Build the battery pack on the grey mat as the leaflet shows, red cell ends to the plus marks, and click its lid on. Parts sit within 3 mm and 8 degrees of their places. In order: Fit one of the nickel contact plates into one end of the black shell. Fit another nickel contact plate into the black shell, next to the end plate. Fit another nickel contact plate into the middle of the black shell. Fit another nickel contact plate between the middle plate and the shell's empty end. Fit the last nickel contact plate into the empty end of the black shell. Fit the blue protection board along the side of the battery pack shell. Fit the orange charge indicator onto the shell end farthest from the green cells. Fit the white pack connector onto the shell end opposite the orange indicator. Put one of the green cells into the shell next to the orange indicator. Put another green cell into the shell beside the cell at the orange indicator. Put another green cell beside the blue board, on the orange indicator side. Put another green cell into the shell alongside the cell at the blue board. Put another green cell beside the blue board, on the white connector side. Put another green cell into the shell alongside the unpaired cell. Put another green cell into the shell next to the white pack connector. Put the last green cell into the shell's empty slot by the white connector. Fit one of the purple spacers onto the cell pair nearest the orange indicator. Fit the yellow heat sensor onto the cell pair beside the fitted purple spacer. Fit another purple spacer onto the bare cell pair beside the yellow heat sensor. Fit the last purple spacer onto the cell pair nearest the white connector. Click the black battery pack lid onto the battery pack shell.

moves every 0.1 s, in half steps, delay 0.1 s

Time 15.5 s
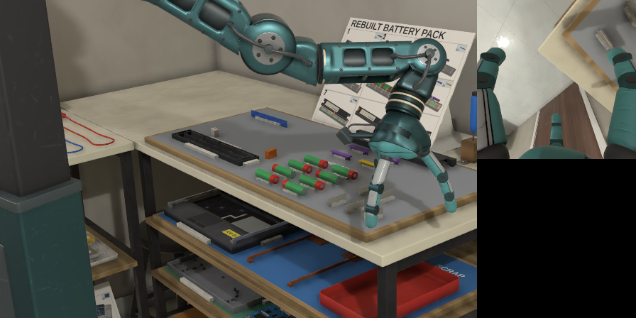C519 R562630554500600500568500573148t500416653i573542653m427542653e510560564

hold
B500500503
B500500510
B500500521
R499500501 B500500533
B500500544
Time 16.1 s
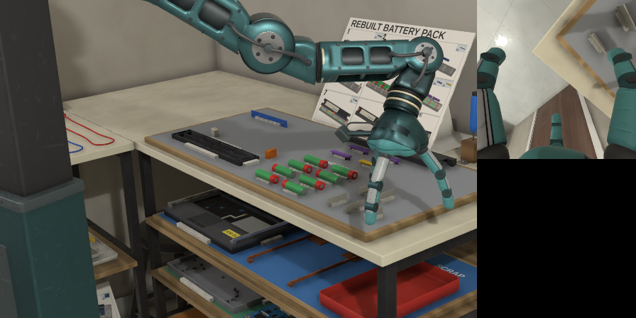C519 R562630561500600500565500576148t500416653i573542653m427542653e509560568

R499500504 B500500553
B500500560
B500500568
B500500574
B500500579
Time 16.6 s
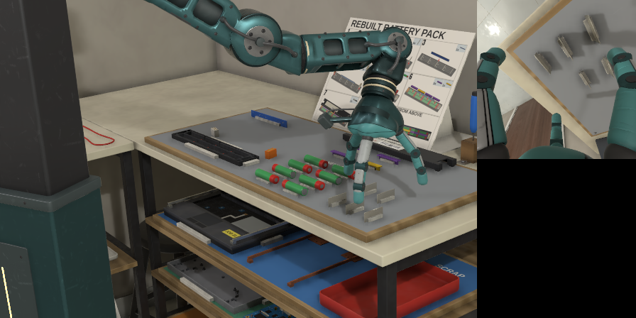C519 R555630591500600500546500589148t500416653i573542653m427542653e502560586

B500500582
B500500584
R498500501 B500500585
B500500583
B500500581
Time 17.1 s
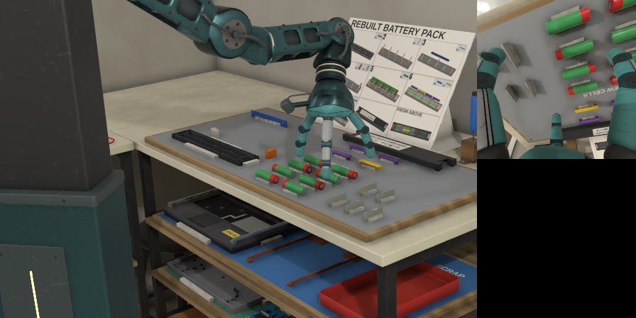C519 R536630626500600500518500598148t500416653i573542653m427542653e487560606

B500500576
B500500572
B500500564
B500500556
R502500500 B500500547
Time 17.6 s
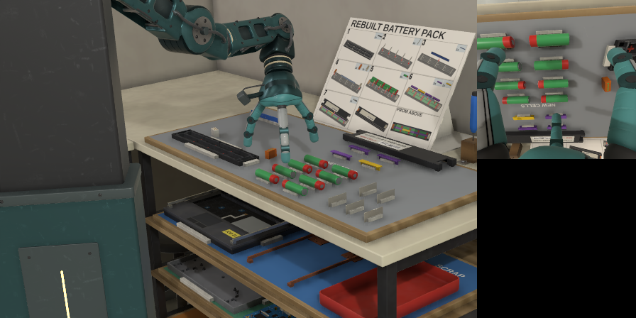C519 R513630650500600500493500600148t500416653i573542653m427542653e470560618

B500500538
R502498498 B500500527
B500500517
R502500498 B502500506
B510500501
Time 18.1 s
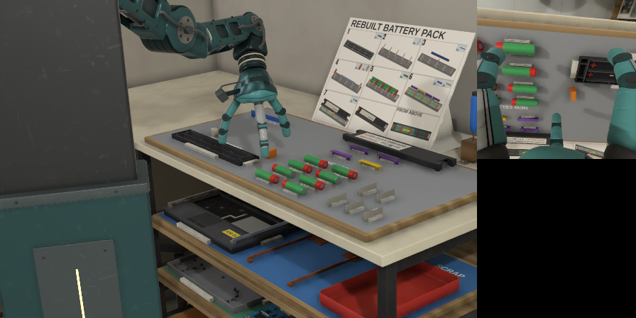C519 R504630657500600500485500599148t500416653i573542653m427542653e464560622

R502500500 B523500499
B537500499
B550500499
B559500500
B564500500
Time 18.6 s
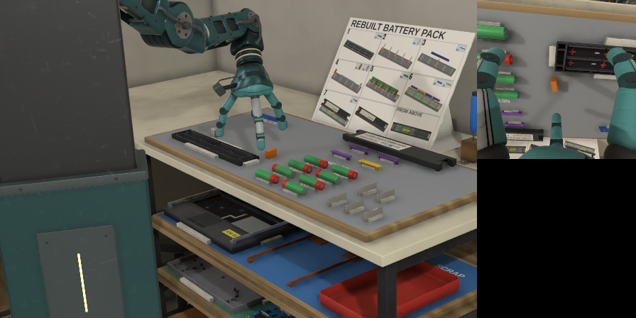C519 R501630677500600500485500599148t500416653i573542653m427542653e461560641

B564500500
B561500500
B553500500
B543500500
B530500500
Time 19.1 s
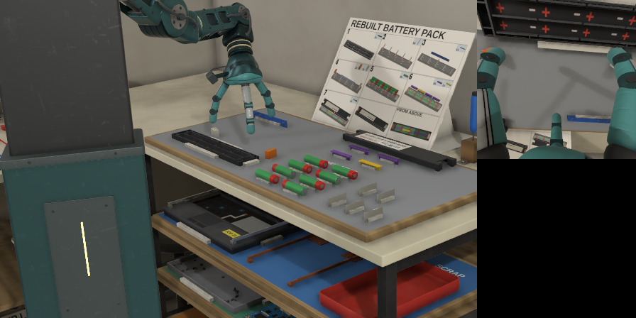C519 R497630706500600500485500599148t500416653i573542653m427542653e457560670

B516500500
B505500497
B499500490
B499500480
R502500498 B499500470
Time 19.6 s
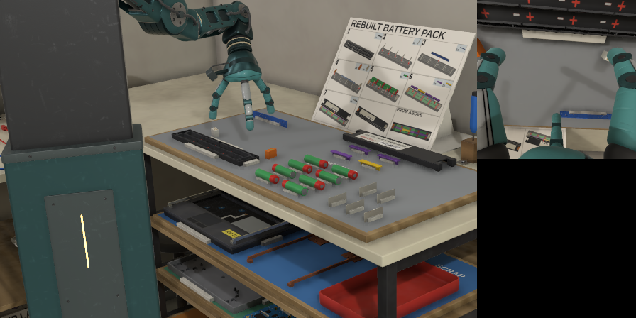C519 R499629707500600500487500599148t500416653i573542653m427542653e458560673

B500500461
B500500453
B501500445
B500500438
R502498496 B500500432
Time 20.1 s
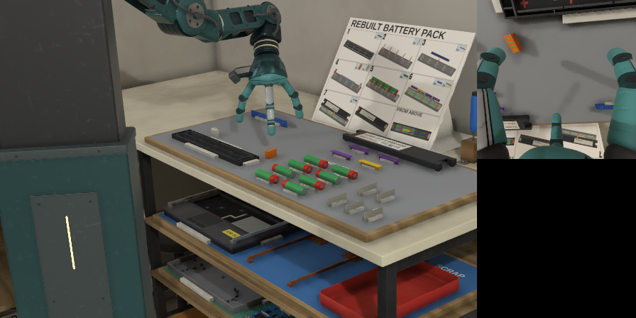C519 R517630692500600500505500600148t500416653i573542653m427542653e470560665

B500500426
B500500421
B500500418
B500500416
B500500414
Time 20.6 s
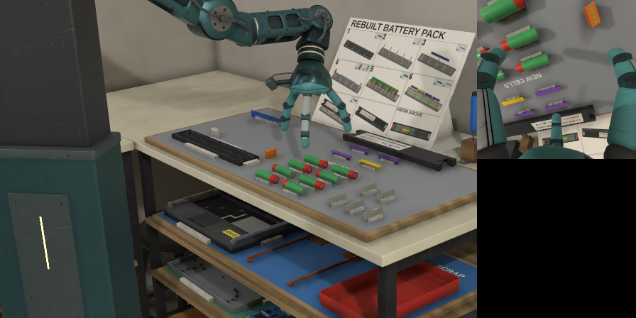C519 R539630661500600500532500595148t500416653i573542653m427542653e487560648

B500500413
B500500414
R500500500 B500500416
B500500419
B500500423
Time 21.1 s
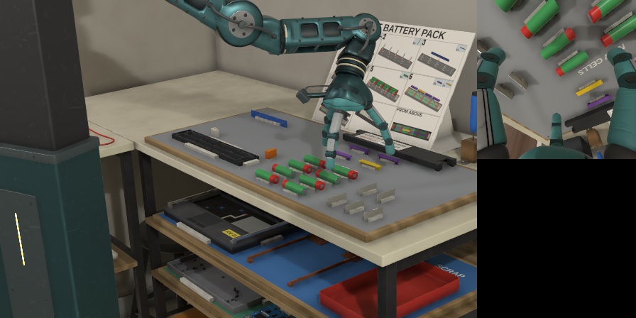C519 R552630622500600500559500581148t500416653i573542653m427542653e499560626

B500500427
B500500433
B500500440
B500500447
R500500503 B500500456
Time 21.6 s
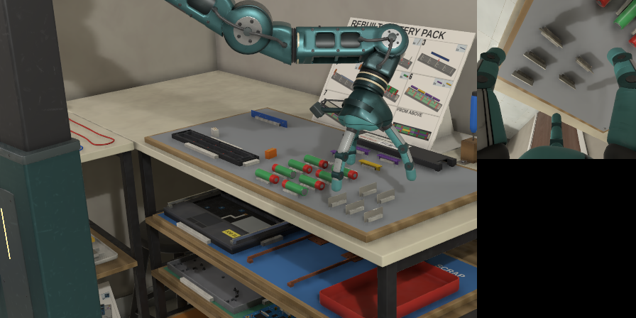C519 R554630591500600500576500565148t500416653i573542653m427542653e503560607

B500500464
B500500474
R499500502 B500500483
R500500504 B500500492
hold
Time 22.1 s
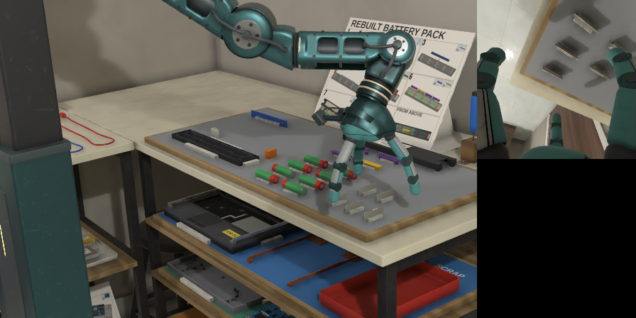C519 R553630580500600500582500558148t500416653i573542653m427542653e503560600

hold
hold
hold
R498500503500490500500t500505500i496498500m504498500
R495502509500478500500t500510500i491495500m509495500
R491506515500464500500t500511500i490494500m510494500
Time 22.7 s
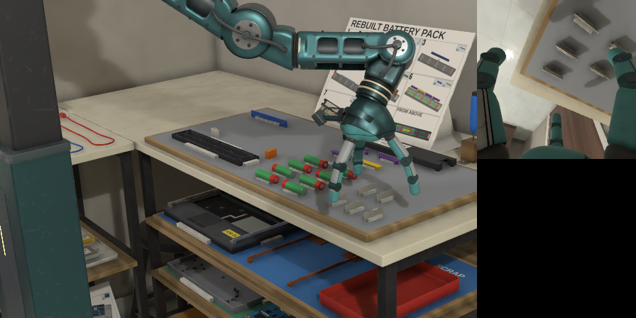C519 R553630580500600500579500561145t500419653i570540653m430540653e502562601

R488508521500456500500t500509500i491495500m509495500
R483510525500452500500t500507500i491495500m509495500
R481512524500452500500t500505500i491495500m509495500
R484514519500464500500t500505500i491495500m509495500
R488516512500476500500t500506500i491495500m509495500
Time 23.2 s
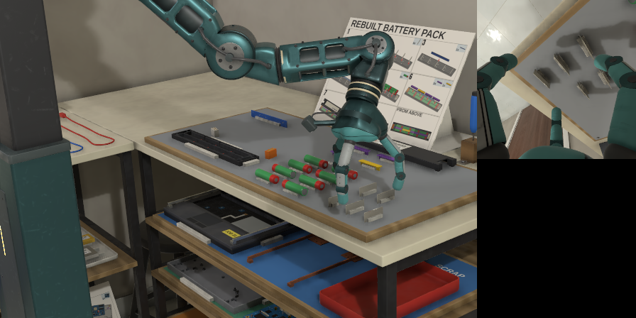C519 R549632586500600500549500587113t500433653i555532653m445532653e492573606

Rt500508500i490495500m510495500
R499506502t500508500i490494500m510494500
Rt500508500i490494500m510494500
R500500500t500508500i490494500m510494500
Rt500508500i490494500m510494500
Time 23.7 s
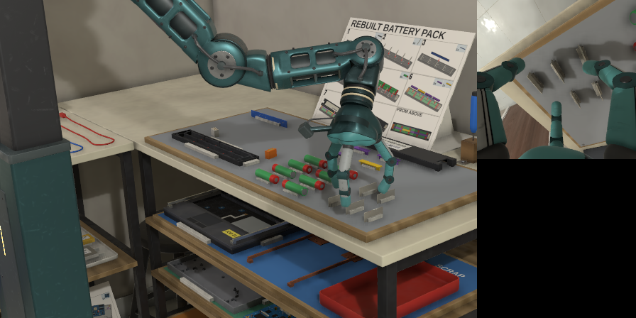C519 R548634587500600500543500590083t500444653i541523653m459523653e490574607

Rt500509500i489494500m511494500
Rt500512500i489494500m511494500
Rt500512500i489493500m511493500
Rt500513500i489493500m511493500
Rt500513499i489493499m511493499
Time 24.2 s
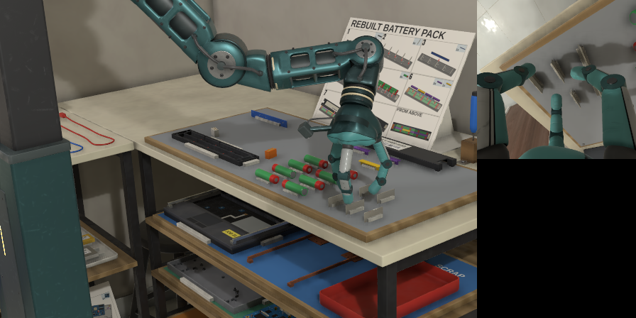C519 R548634587500600500544500590047t500461653i525514653m475514653e490574607

Rt500513499i494497499m506497499
Rt500513500i495497500m505497500
Ri499500500m501500500
Rt500501499i494496498m506496498
Rt500501498
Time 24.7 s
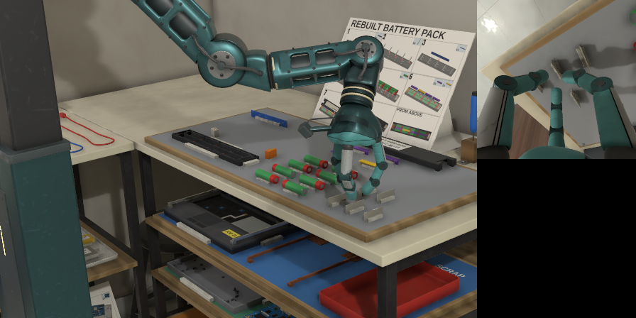C519 R548634587500600500544500590022t500479653i516509653m484509653e490574607

R502508501t500503500i500500501m500500501
R502516501499500497500t500502500i499500500m501500500
R501520503t500503500i498499499m502499499
R501522503t500502500i502501500m498501500
R502522501t500501501
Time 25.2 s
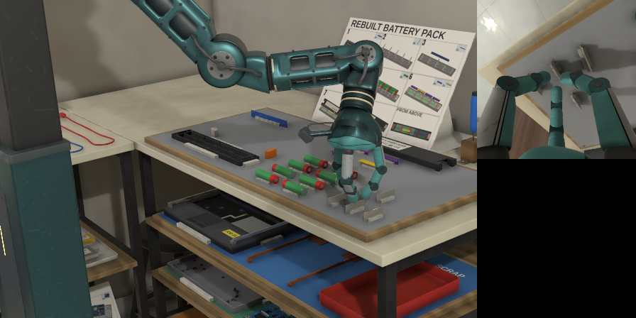C519 R548637587501600500544500590014t500482652i512507651m488507651e490574607

R500518500
R500512500
R500508500
R500504500
hold
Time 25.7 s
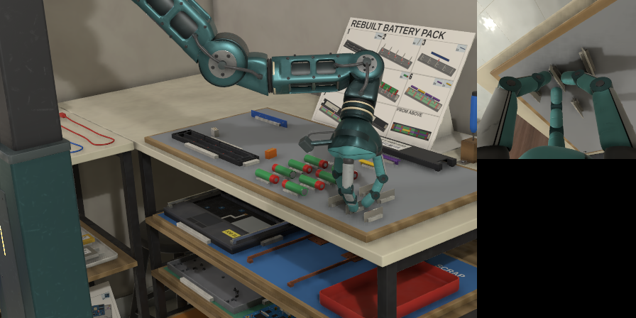C519 R549641587501600500544500590018t500482653i515509652m485509652e491574607

hold
Rt500505500i497498501m503498501
hold
Rt500506500i496498500m504498500
Rt500505500i495497500m505497500
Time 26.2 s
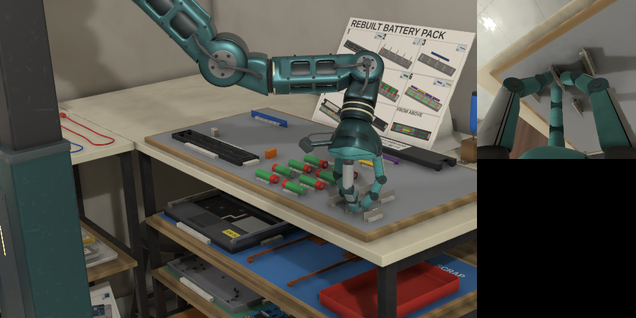C519 R549641587501600500544500590011t500487653i512507653m487507653e491574607

Rt500505500i495497500m501499500
Rt500506500i495497500m501500499
Ri498499499m503498499
Rt500505497i494496496m507496497
Ri493496495m507496497
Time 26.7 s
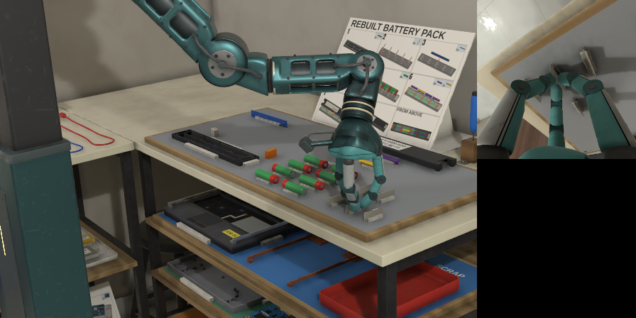C519 R549641587501600500544500590004t500491654i510506654m491505652e491574607

Ri493496496
hold
hold
R500482504
R499466506
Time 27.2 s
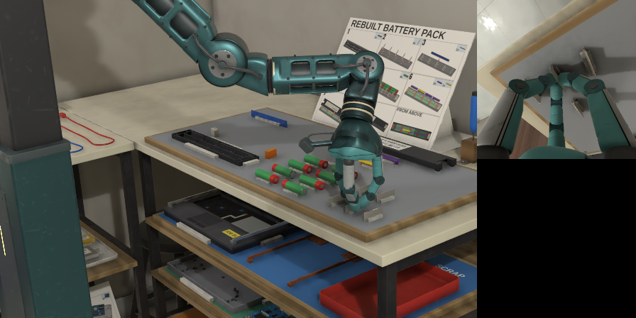C519 R549640587501600500543500590002t500491653i509505653m493504651e490574607

R493452519499492502500
R482452538498478503500i495497497m502499499
R468462572500458504500
R454474600500442504500
R443484618499432502500i494497497
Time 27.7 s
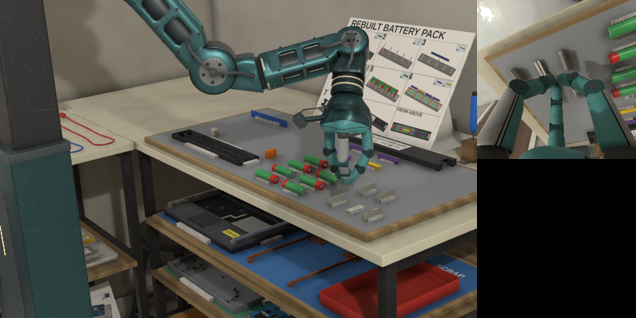C519 R543630601499600499518501598001t500491652i509505653m493504651e481580614

R439490622499426502500m503498498
R436492622501424503500
R436494618502424501500
R433496616502424501500
R431498615503422502500
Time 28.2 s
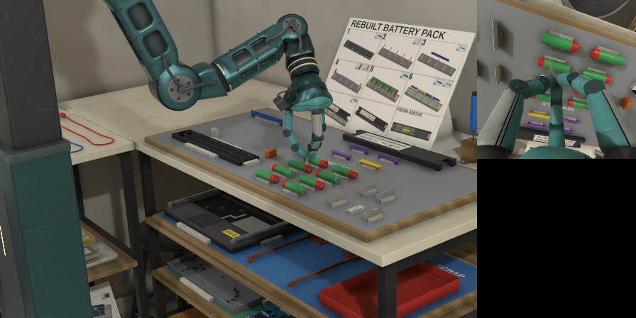C519 R526627632499600498453502588001t500491652i509505653m493504651e461589622

R430498617503422502500
R428498616503422502500
R427498615503420502500
R425500614503420502500
R423502613502420504500
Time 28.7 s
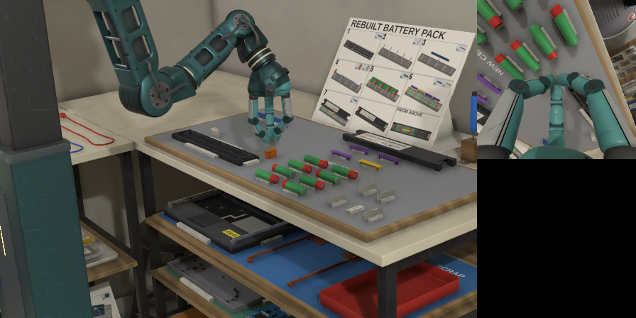C519 R508627661499600498407500537001t500491652i509505653m493504651e449591624

R423502613502422504500
R423502613502424504500
R420504613504424505500
R420506610502426504500
R417506611503426502500
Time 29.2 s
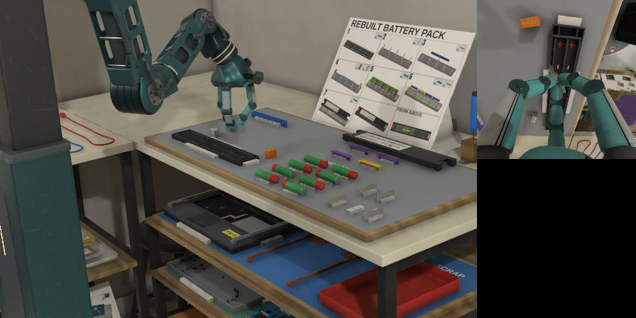C519 R487628689498600497405498469001t500491652i509505653m493504651e445591629

R415506610503430502500
R417508607503432502500
R418510605503434502500
R419514603504438500500
R427518591504448500500
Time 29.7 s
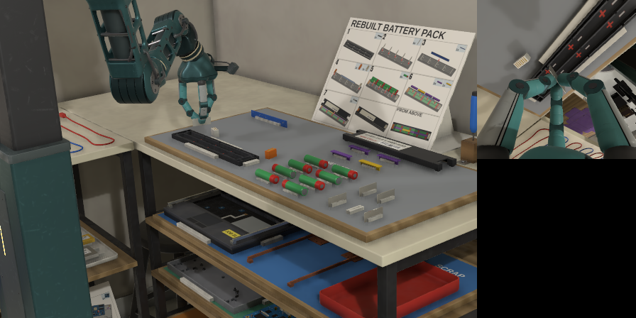C519 R466630716500600497439498421001t500491652i509505653m493504651e442587641

R440522573504458500500
R464530544503474502500
R484534519503490502500
R497524505
Ri495497497m502499499
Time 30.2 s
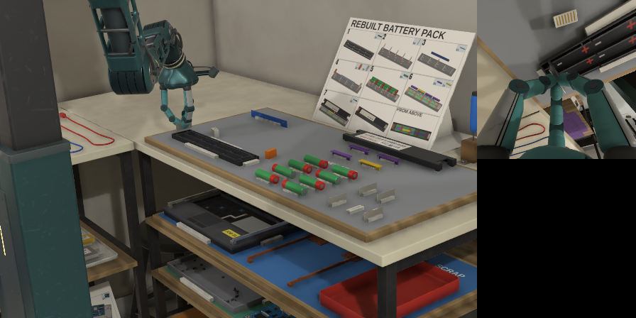C519 R457637727501600499457500410001t500491652i509505653m493504651e441585646

R502500501502500501500
hold
hold
R503502499500504496500
R503502499498506492500
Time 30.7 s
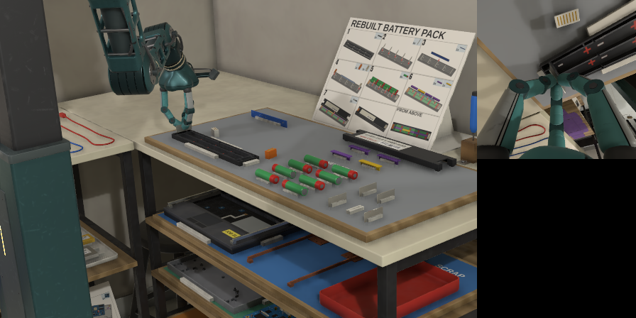C519 R457637727501600500456500410001t500492652i509505653m493504651e441586646

hold
R500502500
hold
R500502500
hold
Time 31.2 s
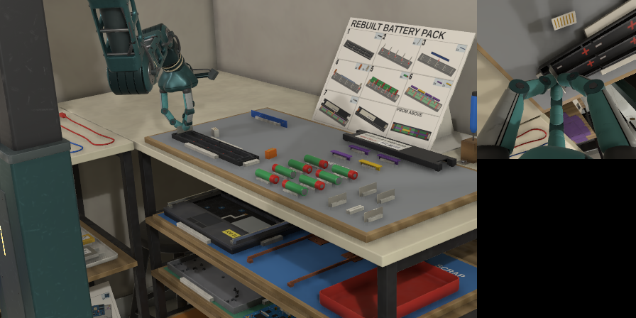C519 R458638727504600499455501411001t500492652i509505653m493504651e440585646

hold
R500502500
R500504500
R498506499
R498506499
R497506498
hold
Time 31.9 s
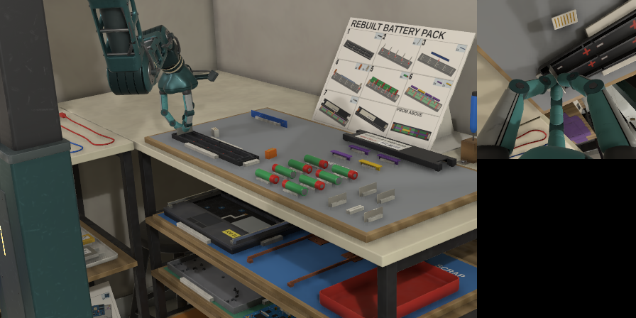C519 R457639727504600499455501411001t500492652i509505653m493504651e440585646

R499502497
hold
hold
R500500500
Rt500503498
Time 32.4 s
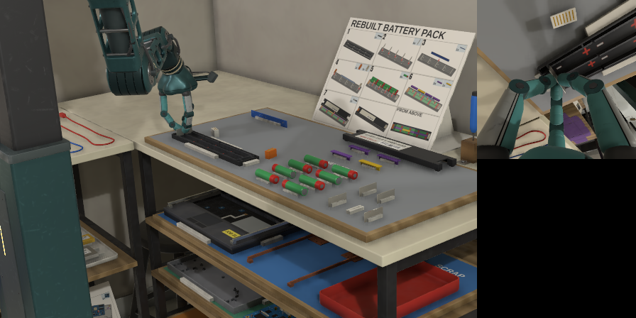C519 R457639726504600499455501411001t500491652i509505653m493504651e440586646

Rt500500499i497498498m500500499
Rt500495500i502501499m496503501
Rt500493501i505503500m493504502
Rt500493501i505503500m493504502
Rt500496500
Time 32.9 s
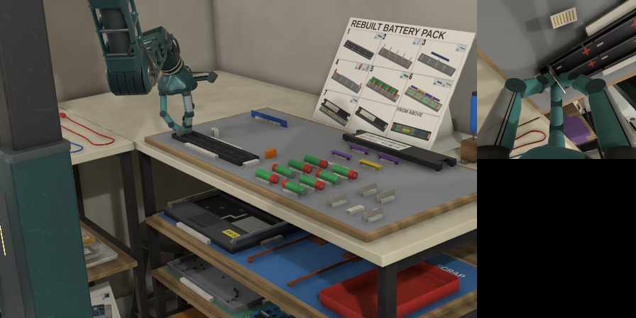C519 R457639726504600499455501411011t500486653i512507652m489507652e440586646

Rm498501500
hold
hold
hold
R500480500t500499500m499500500
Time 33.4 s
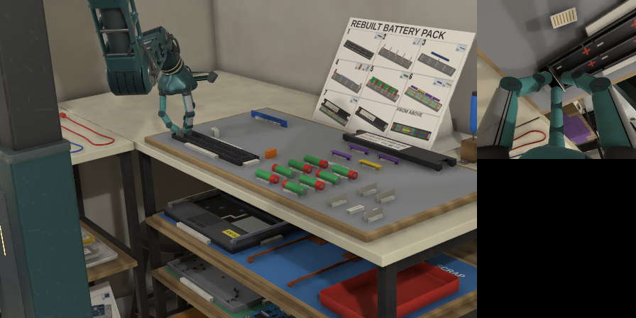C519 R457639726504600499455501411017t500483652i515508652m486508653e440586646

R504462498500502500500
R521454480500512500500
R542460457500524500500
R567470435499536502500
R583480419499546502500
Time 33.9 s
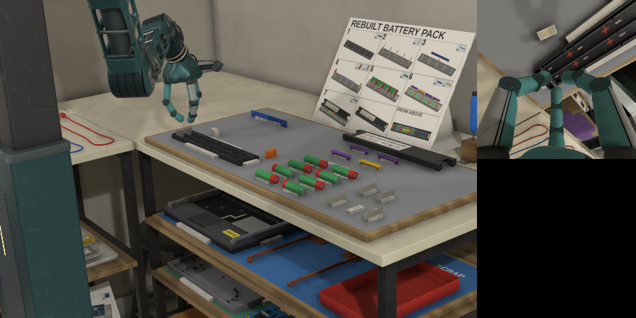C519 R465630719503600499442501419018t500482652i515508652m485509653e442587642

R592488408499552502500
R592490406500554500500
R593492404500556500500
R591494403500556500500
R591496403500558500500
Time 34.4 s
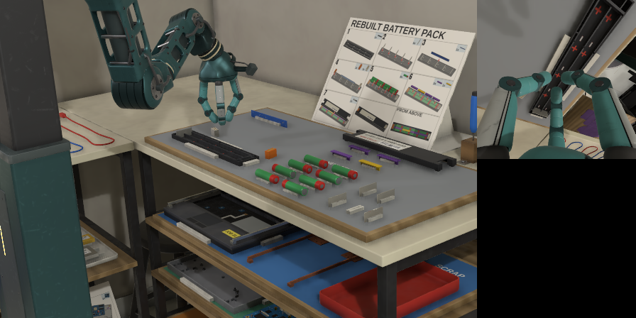C519 R488627695501600499411500455018t500482652i515508652m485509653e446590631

R591498403501558498500
R589498402499558497500
R587498401498558499500
R587500401498558499500
R587502401498558499500
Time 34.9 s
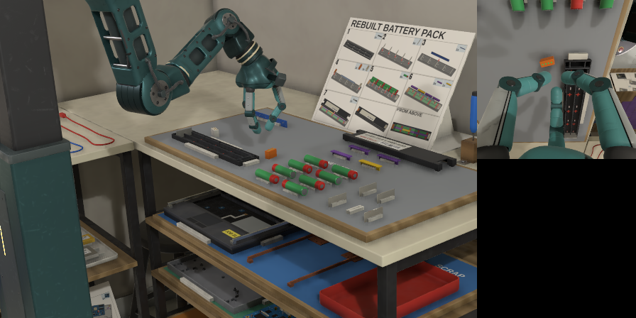C519 R511626669500600499400500505018t500482652i515508652m485509653e450591625

R586502400498556499500
R585502397498556499500
R586504395498554499500
R585504397498550499500
R582506398498546499500
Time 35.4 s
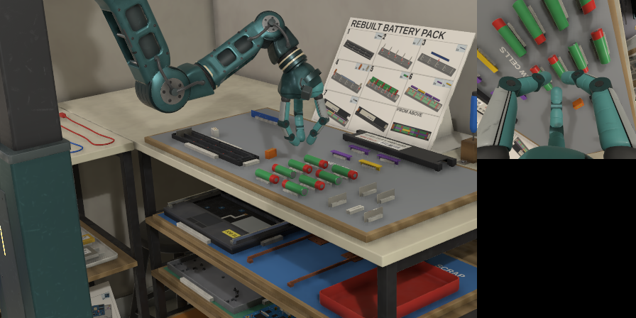C519 R532627643500600499414500551018t500482652i515508652m485509653e461588623

R581508397498544499500
R581510397498542499500
R576510401498538499500
R565514411501532498500
R554516425501526498500
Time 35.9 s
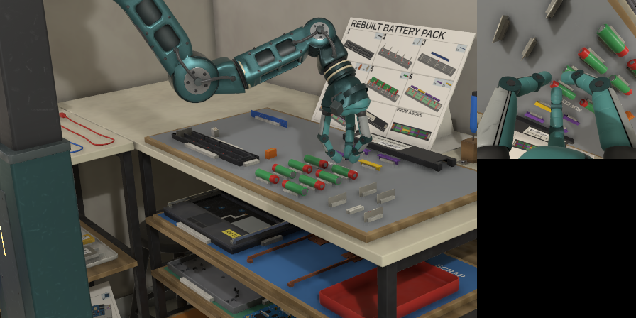C519 R552630617499600500438499578018t500482652i515508652m485509653e477582619

R536522452499516497500
R521524473499508497500
R506518490
hold
R500500500
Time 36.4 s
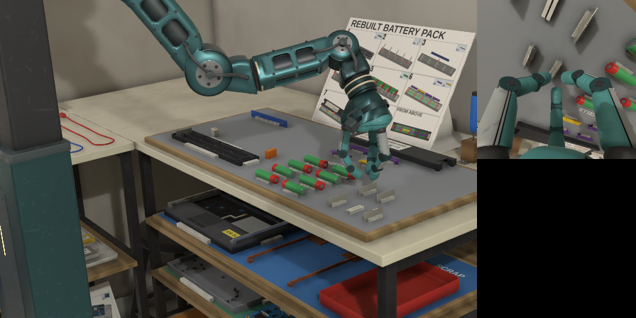C519 R557635610500600500444500583018t500482652i515508652m485509653e482580616

hold
hold
R500506500
R500514500
R498520499
R498522499
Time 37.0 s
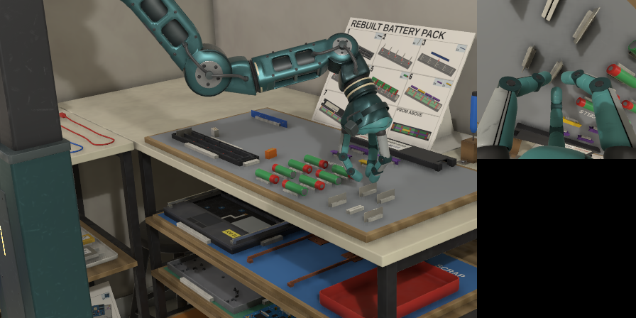C519 R557637610500600500444500583018t500482652i515508652m485509653e481580616

R500520500
R500516500
R500510500
R499508502
hold
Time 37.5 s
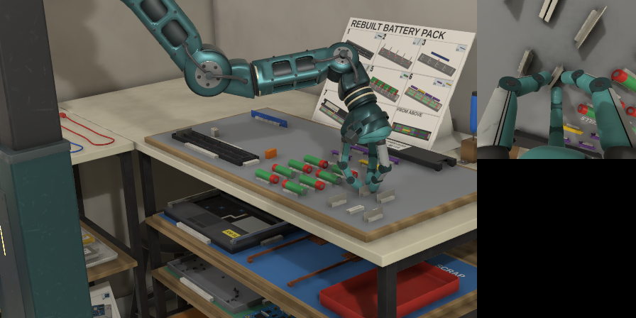C519 R557641610500600500444500583018t500482652i515508652m485509653e481580616

hold
R500500500
hold
Rt500503500i498499500m503499500
Rt500505500i496498500m504497500
Rt500505500i496497500
Rt500505500i495497500m505497500
Rt500505500i495497500m505497500
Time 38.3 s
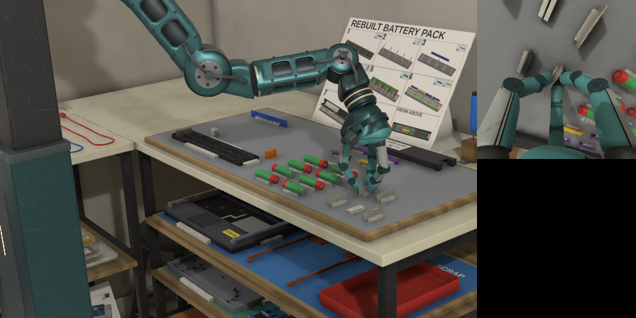C519 R557641610500600500444500583010t500487652i512507653m488507653e481580616

Rt500505500i494497499m506497499
Rt500500499i498499499m507496499
Rt500503498i495497497m506497497
Rt500505497i493496496m507496495
Ri493496496m507496495
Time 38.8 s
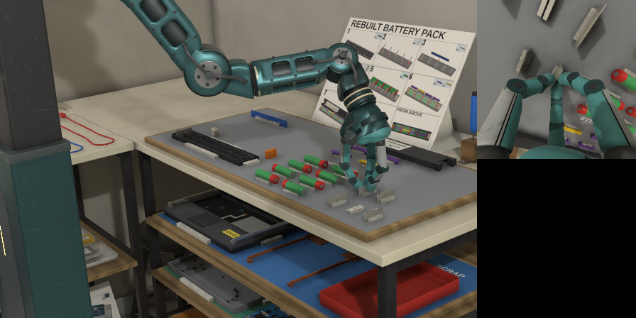C519 R557641610500600500444500583005t500489653i509505653m491505654e481580616

R502500497
hold
hold
R502480497
R503462499500502500500
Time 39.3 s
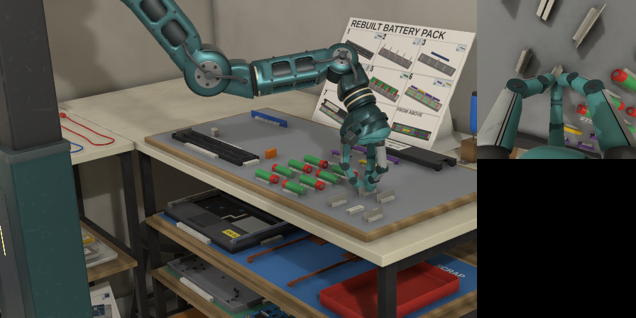C519 R557641610500600500444500583003t500489653i508504652m492505653e481580616

R504458521506518501500
R506466545513538505500
R508478577517560506500
R510488597519576507500
R507494605516584505500
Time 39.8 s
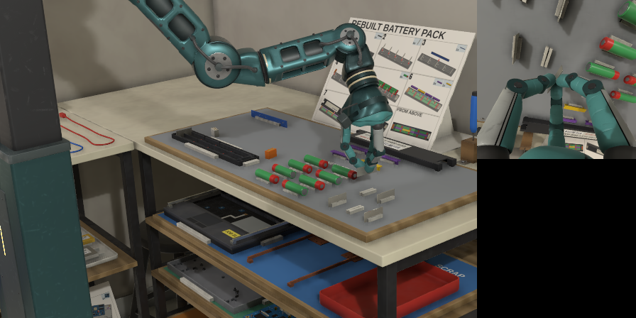C519 R558632621499599510472490596001t500490652i507504652m493504652e490573621

R504494603511584504500
R498496601508582502500
R493494601507580500500
R488496598504578498500
R483498595504578498500
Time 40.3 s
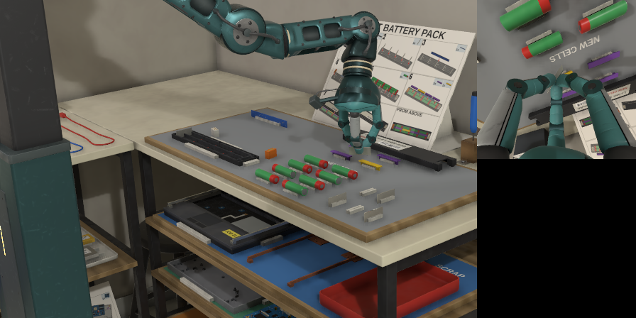C519 R558631648509598517543481588001t500490652i507504652m493504652e499561634

R476498591504578498500
R472498586504578500500
R464498583503578502500
R456500581504578505500
R443500580502578508500
